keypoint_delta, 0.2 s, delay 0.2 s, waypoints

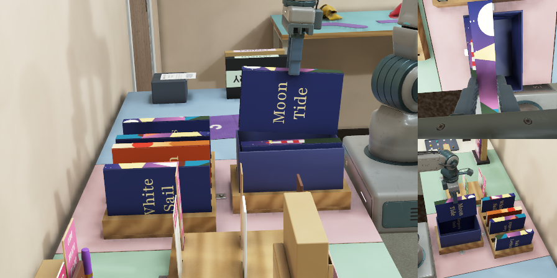R 153 294 1234, -9 100 0, 0 0 100, 26. Camera 1379, -1 33 94, 100 4 0

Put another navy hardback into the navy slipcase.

R501523497502500526503500476
